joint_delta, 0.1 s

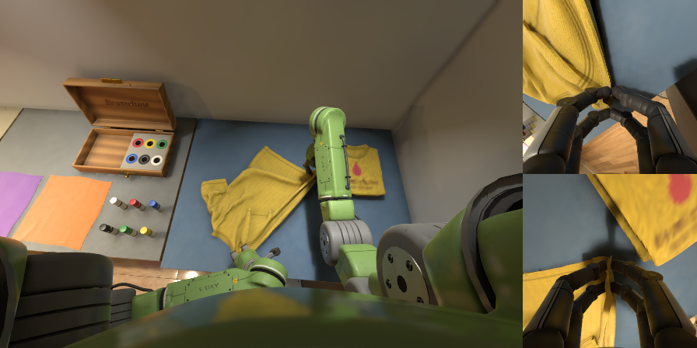R joints 3 -13 48 71 116 145 -106, 444 -246 57, -11 -10 -99, -72 -68 15, 0, tips 19 -8 146, 18 7 145, -18 5 144, -18 -9 146. L joints -83 -58 65 84 28 -129 152, 178 46 20, 28 26 -93, -85 -37 -36, 0, tips 19 9 145, 18 -5 143, -18 -4 143, -18 5 144. Torso joints 733. Base. Head -6 63. Camera 94 -7 779, 45 -5 -89, -10 -100 0

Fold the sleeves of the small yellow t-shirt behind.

R470544497431453520505500t500514493i500479489m500482490r500521489 L500500500500501500500501t500477487i500529481m500527481r500471481 B500500500
